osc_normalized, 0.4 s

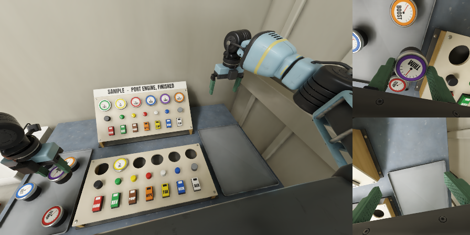R 605 -342 1090, 1 0 -100, -1 -100 0, 110. L 392 344 990, 0 -1 -100, -1 -100 1, 56. Base. Head -11 44. Camera 116 -16 1430, 71 -14 -69, -20 -98 0

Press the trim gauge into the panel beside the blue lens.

[0.000, 0.000, 0.000, 0.000, 0.000, 0.000, -1.00, 0.020, -0.545, 0.020, -0.003, 0.000, -0.883, 0.23, 0.000, 0.000, 0.000, 0.000, 0.000]
